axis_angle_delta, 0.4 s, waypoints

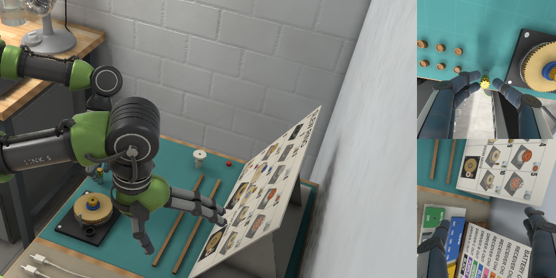R 639 -48 234, 59 19 -78, 75 23 62, 126, tips 0 -75 146, 12 74 147, -12 74 147. L 355 226 43, 0 1 -100, 0 -100 -1, 20, tips 0 19 145, 12 -18 147, -12 -18 147. Camera 736 -551 854, -11 77 -62, 97 23 11

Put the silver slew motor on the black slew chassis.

right position: 0.0 0.0 0.0; index: 0.0 0.0 0.0; middle: 0.0 0.0 0.0
left gripper: 0.0; thumb: 0.0 -0.7 0.0; index: 0.0 1.0 0.0; middle: 0.0 1.0 0.0
